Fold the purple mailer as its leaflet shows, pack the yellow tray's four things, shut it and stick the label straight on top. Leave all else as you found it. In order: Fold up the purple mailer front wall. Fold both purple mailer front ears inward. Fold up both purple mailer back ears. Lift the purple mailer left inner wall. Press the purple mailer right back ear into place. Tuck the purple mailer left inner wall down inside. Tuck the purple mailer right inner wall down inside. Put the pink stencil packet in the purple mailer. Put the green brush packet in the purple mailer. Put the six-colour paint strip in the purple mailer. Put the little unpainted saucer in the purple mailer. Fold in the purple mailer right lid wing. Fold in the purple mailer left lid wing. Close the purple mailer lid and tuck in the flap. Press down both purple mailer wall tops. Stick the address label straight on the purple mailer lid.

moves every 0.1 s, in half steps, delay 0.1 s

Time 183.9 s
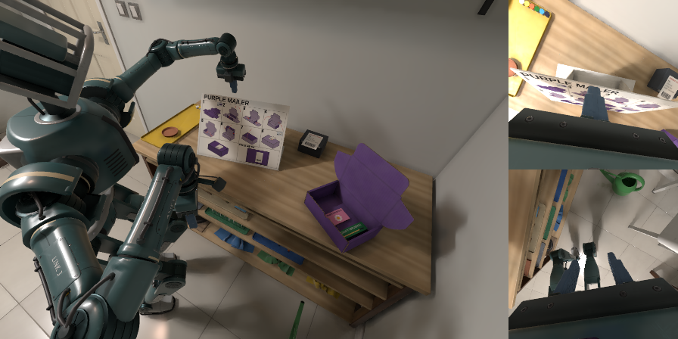C545 R459637337500600500519500402052e445598265 L476618494508595530598498480000e403584499

L437530601503444494500
L444548598505448495500
L448558597505452495500
L451564591503456494500
L451570589503460494500
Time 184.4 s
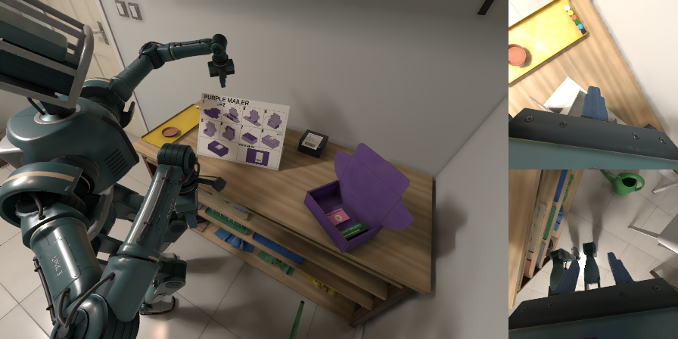C545 R459637337500600500520500402052e445598265 L460627520497594534595493529000e389590506

L452572585503462494500
L450574583503464494500e466520509
L448574583503466494500
L446572580501468494500
L444572580501468494500
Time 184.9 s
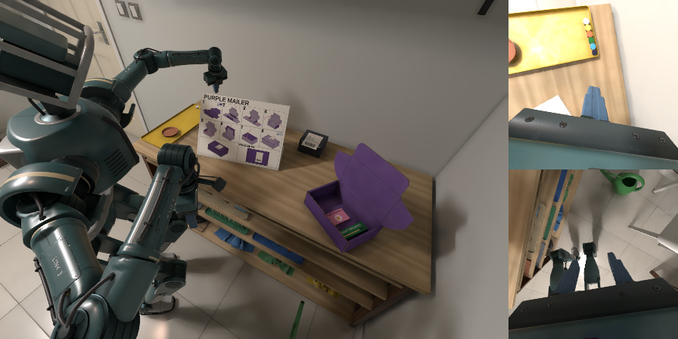C545 R459637337500600500519500402052e445598265 L447646542490594533579488560000e380597509

L442572580501470494500
L437570577503470494500
L433566576503472494500
L431564576501472494500
L436560571501476494500
